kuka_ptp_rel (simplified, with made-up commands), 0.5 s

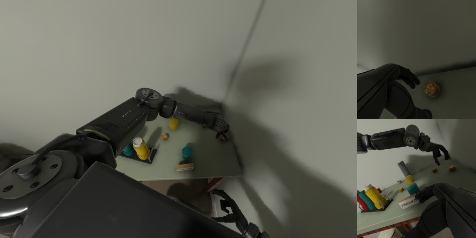R joints -50 14 4 124 94 -54 -21, 198 -88 102, -17 92 -34, 98 18 0, 77, tips 13 -6 105, 20 84 105, 5 84 105, -8 34 55, -18 32 50. L joints 73 13 -105 80 40 -46 63, 546 -56 84, 0 0 -100, -87 49 0, 50, tips 13 -8 105, 20 -70 105, 6 -71 105, -8 -34 55, -18 -33 50. Torso joints 872. Base. Head 23 52. Camera 122 29 676, 57 24 -78, 39 -92 0

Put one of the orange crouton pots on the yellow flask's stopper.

R: PTP_REL {A1 0.01, A2 -0.03, A3 -0.04, A4 -0.05, A5 -0.03, A6 0.01, A7 -0.05}
L: PTP_REL {A1 -4.35, A2 -9.83, A3 1.59, A4 -14.73, A5 -3.30, A6 -5.37, A7 10.26}
